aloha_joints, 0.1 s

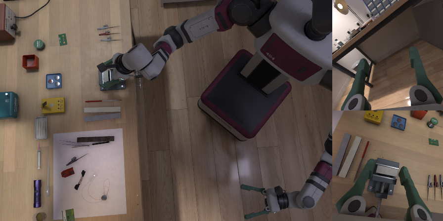R joints 31 37 104 8 -105 47, 522 -466 824, 47 -46 -75, -70 -71 0, 62. L joints 12 32 75 116 -52 74, 531 246 661, 67 -73 -9, -72 -62 -31, 100. Torso joints 561. Camera 632 -77 1822, -15 -13 -98, -65 76 0
[0.211, 0.559, 1.303, 2.030, -0.908, 1.293, 1.00, 0.532, 0.653, 1.807, 0.134, -1.838, 0.824, 0.62, 0.561]

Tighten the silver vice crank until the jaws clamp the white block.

[0.211, 0.559, 1.303, 2.030, -0.908, 1.293, 1.00, 0.533, 0.653, 1.807, 0.135, -1.838, 0.824, 0.62, 0.561]
